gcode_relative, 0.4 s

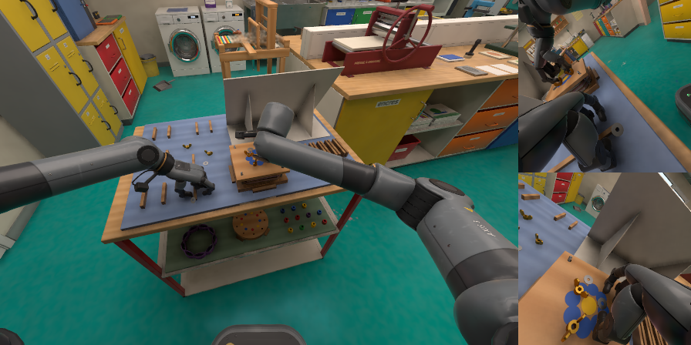R 636 -25 75, 1 0 -100, 100 2 1, 18, tips 17 23 108, 26 70 109, 6 44 75, -13 40 67. L 513 194 11, -1 0 -100, -26 97 0, 17, tips 18 -23 107, 26 -69 109, 6 -44 75, -13 -40 66. Base. Head 0 47. Camera 130 -1 522, 68 -1 -73, -1 -100 0

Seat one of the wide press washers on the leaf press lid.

T1 G91 G1 X0.0 Y-0.3 Z-3.4 A0.0 B0.0 C0.0 S16.2
T1 M100 (thumb) 0.0 2.7 -0.3
T1 M100 (index) 0.1 -2.5 -0.1
T2 G91 G1 X-0.5 Y0.6 Z-1.3 A0.0 B0.0 C0.0 S16.9
